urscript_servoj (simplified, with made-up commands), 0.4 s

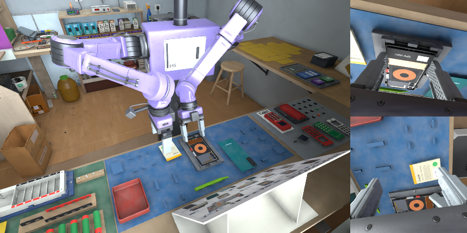R joints 113 50 66 107 73 97 106, 488 -205 139, 0 0 -100, -99 -13 0, 94. L joints 129 -13 49 110 -75 -55 139, 409 -47 37, 42 5 -91, -13 99 0, 71. Torso joints 729. Base. Camera 955 -294 618, -75 22 -62, 28 96 0
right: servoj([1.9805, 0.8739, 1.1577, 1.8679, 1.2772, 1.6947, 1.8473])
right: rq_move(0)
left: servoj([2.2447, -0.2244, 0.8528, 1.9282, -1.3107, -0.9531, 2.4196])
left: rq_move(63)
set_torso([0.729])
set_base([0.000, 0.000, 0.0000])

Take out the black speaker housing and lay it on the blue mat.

left: servoj([2.2627, -0.2116, 0.8649, 1.9368, -1.2893, -0.9608, 2.4046])
left: rq_move(120)
set_base([0.000, 0.000, 0.0004])
